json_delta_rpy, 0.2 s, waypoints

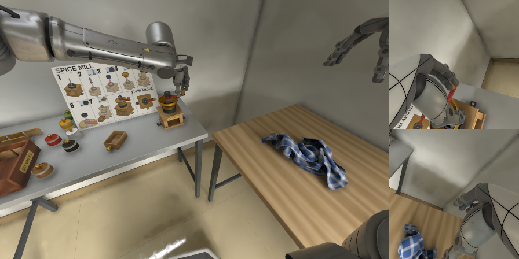R 442 -497 353, 0 0 -100, 100 0 0, 104, tips 9 -10 133, 25 112 135, 7 113 135, -11 113 131. L 708 -67 195, 1 1 -100, -90 44 -1, 50, tips 13 -18 134, 26 -84 136, 7 -84 136, -11 -44 71. Base. Camera 136 -18 490, 72 -13 -68, -18 -98 0

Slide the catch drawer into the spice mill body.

{"right": {"position": {"x": 0.0, "y": 0.1, "z": 0.1}, "rotation": {"roll": -0.1, "pitch": 0.0, "yaw": 0.0}, "thumb": {"thumb_x": 0.0, "thumb_y": 0.1, "thumb_z": 0.0}, "index": {"index_x": 0.0, "index_y": -0.1, "index_z": 0.0}, "ring": {"ring_x": 0.0, "ring_y": -0.1, "ring_z": 0.0}}, "left": {"position": {"x": -16.8, "y": 26.8, "z": -10.2}, "rotation": {"roll": 2.0, "pitch": -1.0, "yaw": -7.4}, "grip": 0.66, "thumb": {"thumb_x": -1.5, "thumb_y": 10.1, "thumb_z": 0.0}, "index": {"index_x": 0.0, "index_y": -9.6, "index_z": 0.0}, "middle": {"middle_x": -0.5, "middle_y": -9.5, "middle_z": 0.0}, "ring": {"ring_x": 0.0, "ring_y": -0.1, "ring_z": -0.1}}, "base": {"forward": 0.0, "left": -0.1, "turn_left": 0.0}}
